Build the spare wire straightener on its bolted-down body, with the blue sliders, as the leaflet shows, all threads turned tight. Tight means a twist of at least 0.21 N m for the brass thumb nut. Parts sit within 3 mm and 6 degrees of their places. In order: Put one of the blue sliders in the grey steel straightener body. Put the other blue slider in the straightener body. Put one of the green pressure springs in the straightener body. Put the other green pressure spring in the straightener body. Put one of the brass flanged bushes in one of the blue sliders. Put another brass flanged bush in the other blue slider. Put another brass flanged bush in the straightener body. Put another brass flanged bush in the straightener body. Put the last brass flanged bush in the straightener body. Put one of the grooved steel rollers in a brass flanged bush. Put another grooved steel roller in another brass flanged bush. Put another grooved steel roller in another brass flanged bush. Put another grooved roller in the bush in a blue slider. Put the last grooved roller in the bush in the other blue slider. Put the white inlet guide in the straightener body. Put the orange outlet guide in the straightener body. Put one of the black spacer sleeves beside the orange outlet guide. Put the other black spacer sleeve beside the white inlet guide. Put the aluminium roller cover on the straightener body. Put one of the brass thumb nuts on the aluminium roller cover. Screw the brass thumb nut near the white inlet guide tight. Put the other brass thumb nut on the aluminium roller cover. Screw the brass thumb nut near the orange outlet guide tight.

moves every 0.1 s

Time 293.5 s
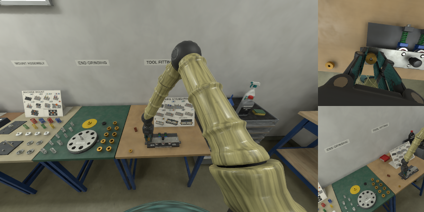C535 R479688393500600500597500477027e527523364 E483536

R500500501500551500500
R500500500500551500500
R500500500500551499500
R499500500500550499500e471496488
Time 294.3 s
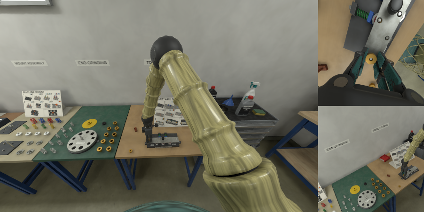C535 R479688393500600500515500401027e507519355 E483536

hold
R500500500500487500510
R499500500500472500500e513502506
R500500500500461500500e520503509
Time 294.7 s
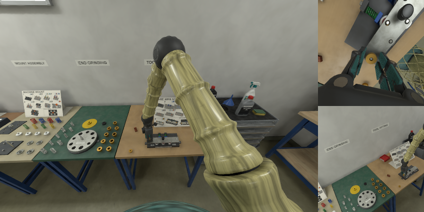C535 R479688393500600500542500409037e510519356 E483536

R501500500500453500500
R500500500500450500500e527505512
R499500500500450500500
R500500500500450500500e529508512
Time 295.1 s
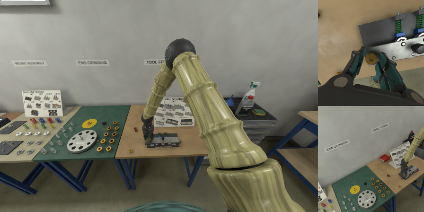C535 R479688393500600500593500464037e520522361 E483536

R500500500500450500500
R500500500500449500500e532511512
R500500500500449500500
R500500500500450500500e532513511
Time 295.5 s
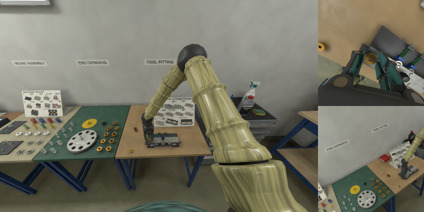C535 R479688393500600500591499540037e534526366 E483536

R500500500500450500500
R500500500500450500500e529515509
R500500499500450500500
R500500500500450500500e526515507
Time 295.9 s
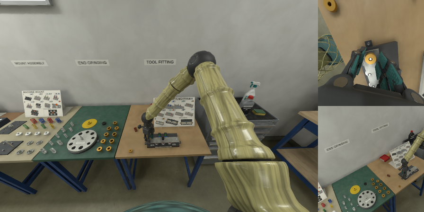C535 R479688393500600500537499593037e546533370 E483536

R499499500500449500500
R500500499500449500500e521516506
R500500500500450500500
R500500500500450500500e518514504
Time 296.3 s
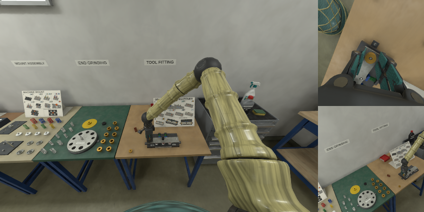C535 R479688394500600501462500592037e556539373 E483536

R500500500500449500500
R500500500500449500500e514513503
R499500499500449500500
R500500499500449500500e512511502
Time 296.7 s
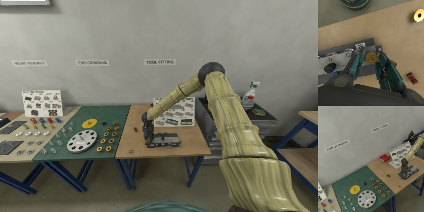C535 R479688393500600501408500538037e562545374 E483536

R499499500500450500500
R501500500500450499500e510511502
R500500500500450500500
R500501500500458500500
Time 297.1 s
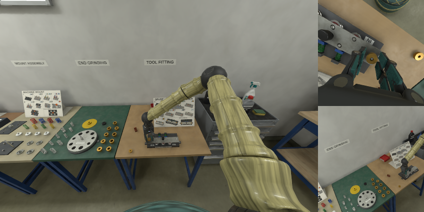C535 R479688393500600500406500465037e566549375 E483536

R499500500500470500485e505506501
R499500499500495500500
R500500499500520500500
R501500500500538500500e495494499
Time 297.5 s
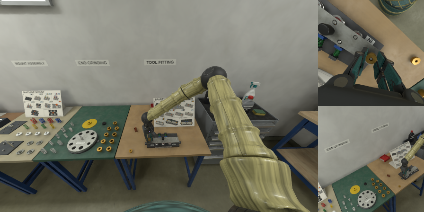C535 R479688393500600500405500469027e567550375 E483536

R500500501500548500500
R500500501500551500494e491493499
R500500501500551500500
R500500501500552500500e489489498
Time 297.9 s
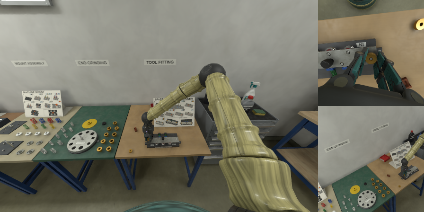C535 R479688393500600500410500543027e563546374 E483536

R500500501500552500500e488490498
R500500501501552499500e486488497
R500500501501552499500
R500500501500552500500e483486496
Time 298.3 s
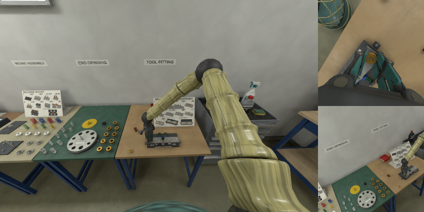C535 R479688393500600500457500590027e558541373 E483536

R500500501500552500500e482486496
R499500501501552500500e480486496
R499500501500551499500
R499500501500552499500
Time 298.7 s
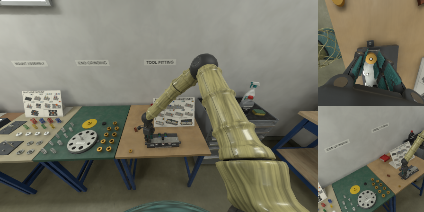C535 R479688393500600499542500591027e550535372 E483536

R499500501501552500500e473484492
R499500501501552500500
R500500501500552500500
R500500501500551499500e469485490
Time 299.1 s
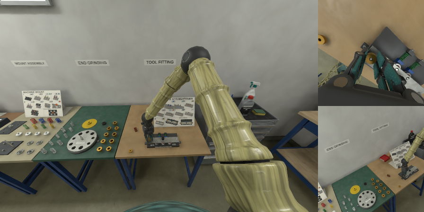C535 R479688393500600500594500534027e538528368 E483536

R499500501501551499500
R500500501501552499500e466487488
R500500501501552500500
R500500501500551500500
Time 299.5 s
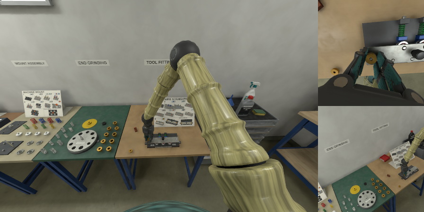C535 R479688393500600500591500459027e525523363 E483536

R500500501500551499500
R500500501500552499500e469494487
R500500501501550499500
R500500501501543499500
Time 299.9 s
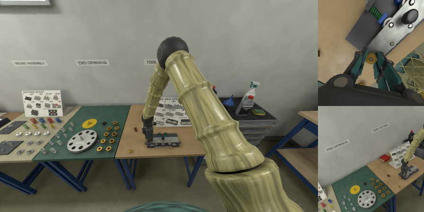C535 R479688393500600500538500407027e513520358 E483536

R500500501500533499500e483498493
R500500501500518500500
hold
hold
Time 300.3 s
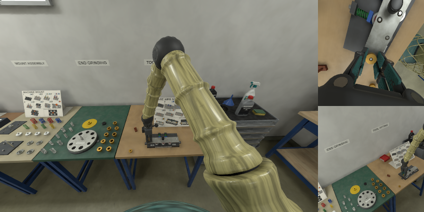C535 R479688393500600500515500401027e509520356 E483536

R500500500500500500500
hold
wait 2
R500500500500486500510
R500500500500472500500
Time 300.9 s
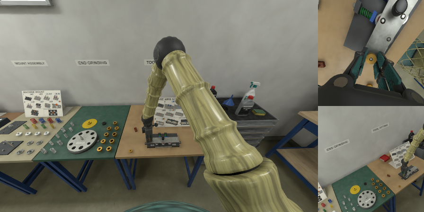C535 R479688393500600500529500404031e510520357 E483536

R500500500500461500500
R500500500500453500500e523504510
R500500500500450500500e527506512
R500500500500450500500
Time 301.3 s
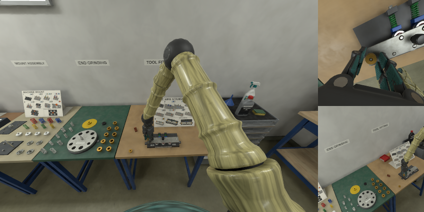C535 R479688393500600500584500446037e519522361 E483536

R500500500500450500500e530509512
R500500499500449500500
R500500500500449500500e532511512
R500500500500450500500
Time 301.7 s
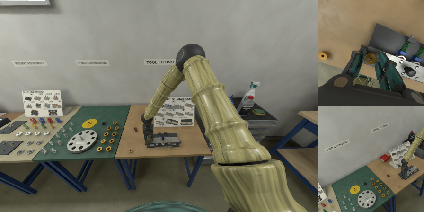C535 R479688393501600500598499522037e532526366 E483536

R500500500500450500500e531515511
R500500500500450500500
R500500500500450500500
R500500499500449500500e527516508
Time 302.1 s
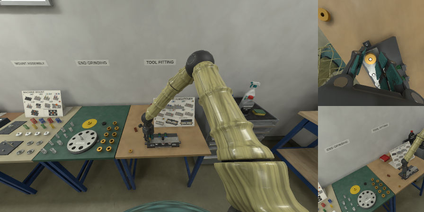C535 R479688393501600500555499584037e544532370 E483536

R499499499500449500500
R500500500500450500500e523516506
R500500500500450500500
R500500500499449500500
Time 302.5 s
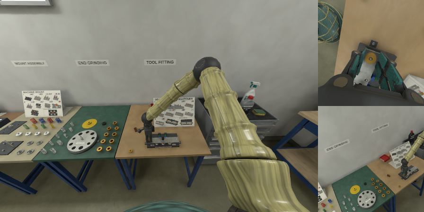C535 R479688393500600500480500598037e555539373 E483536

R500500499500449500500e517515504
R499500500500449500500
R500500500500450500500e513513503
R500500500500450500500
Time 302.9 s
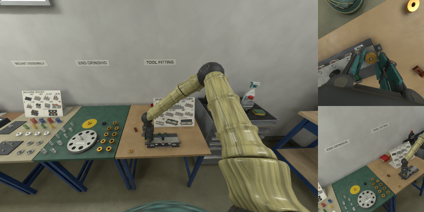C535 R479688393500600500417500556037e561545374 E483536

R500500500500449500500e512511502
R500500499500449500500
R500500499500449500500e511509501
R500500500500451500500
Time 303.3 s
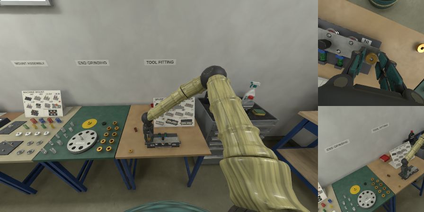C535 R479688393500600501400500490037e566549375 E483536

R500500500500458500500e507508501
R499499500500470500485
R500500499500495500500
R500500500500520500500
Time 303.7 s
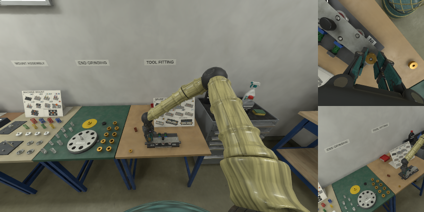C535 R479688393500600500410500456027e568550375 E483536

R500500501500538500500e494497500
R500500501500548500500
R500500500500552500500e491492499
R500500500500552500500
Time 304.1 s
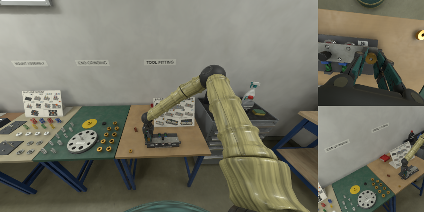C535 R479688393500600500403500525027e565548375 E483536

R500500500500551500500e490490498
R500500500500551500500
R500500500500552500500e487490498
R500500500500551499500
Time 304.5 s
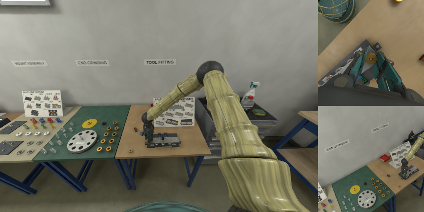C535 R479688393500600500450500586027e560543374 E483536

R500500500500551499500e485488497
R500500500500551499500
R500500500500551500500e482487496
R500500500500550500500
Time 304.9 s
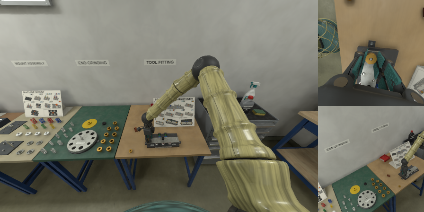C535 R479688393500600500525500597027e553538372 E483536

R500500500500550500500e478486494
R500500500500551499500e478487494
R500500500500551499500
R500500500500550500500
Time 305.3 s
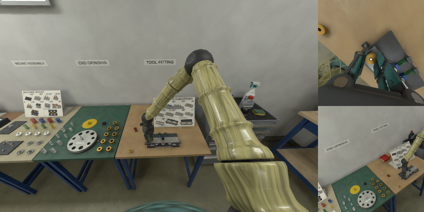C535 R479688393500600500586500551027e543531370 E483536

R500501500500551499500e469485490
R500501500500551499500
R500501500500550499500e467487489
R500501500500551499500e468489489
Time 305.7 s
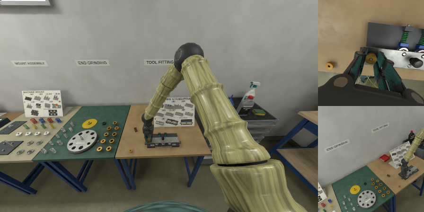C535 R479688393500600500597500476027e530525365 E483536

R500501500501551499500
R500501500500551499500e467491487
R500501500500550499500
R500501500500549499500e472494488
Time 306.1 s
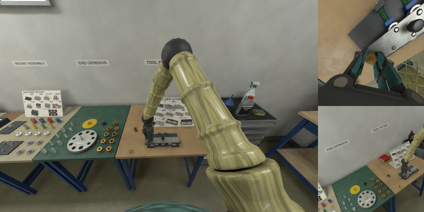C535 R479688393500600500552500415027e517521360 E483536

R500501500500542499500
R500501500500532499500
R500501500500518499500
hold
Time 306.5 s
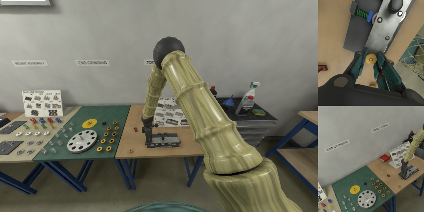C535 R479688393500600500514500401027e510520357 E483536

R500500500500500500500
hold
R500500500500497500510
R500500500500486500500
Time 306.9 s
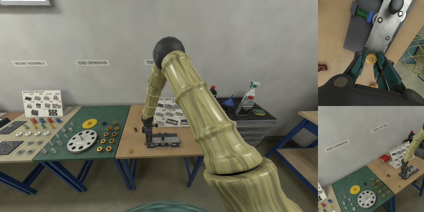C535 R479688393500600500519500402030e509520357 E483536

R500500500500473500500e515503507
R500500500500461500500
R500500500500453500500e525505511
R499500499500450500500
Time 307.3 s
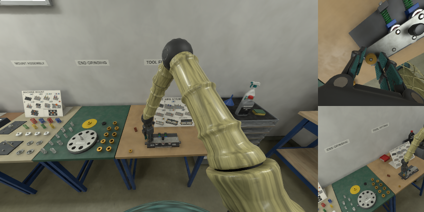C535 R479688393500600500573500431037e518521360 E483536

R500500500500450500500e530507512
R500500500500450500500
R500500500500450500500e532511512
R500500500500449500500
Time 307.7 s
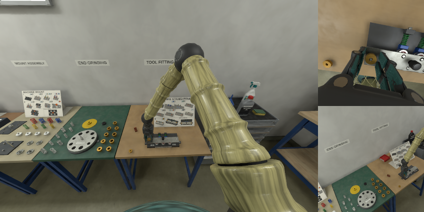C535 R479688393500600500600500492037e531525365 E483536

R500500500500449500500
R499500500500450500500e531515510
R499500500500450500500
R501500500500450500500e528515508
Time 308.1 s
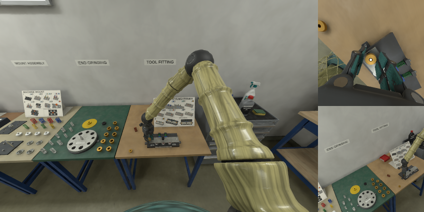C535 R479688393500600500576499565037e544532370 E483536

R500500500500450500500
R500500499500450500500e523517507
R500500499500449500500
R500500500500449500500e519513504
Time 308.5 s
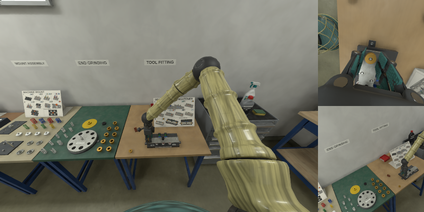C535 R479688393500600500499500600037e554538372 E483536

R500500500500450500500
R500500500500449500500e515513503
R499500500500449500500e515513503
R499500499500449500500e513513503
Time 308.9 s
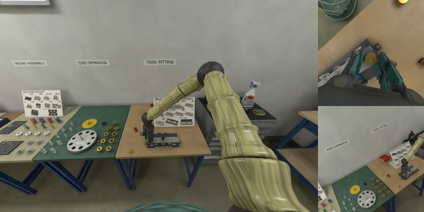C535 R479688393500600500436500577037e561544374 E483536

R500500500500450499500
R500500499500450500500e510510502
R500500499500449500500
R500500500500449500500e511509501
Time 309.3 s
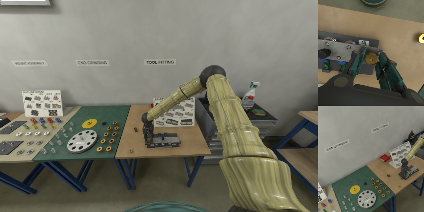C535 R479689393500600500400500500037e565548375 E483536

R500500500500451500500
R500500500500458500500e507508501
R499499500500470500485
R500500499500495500500
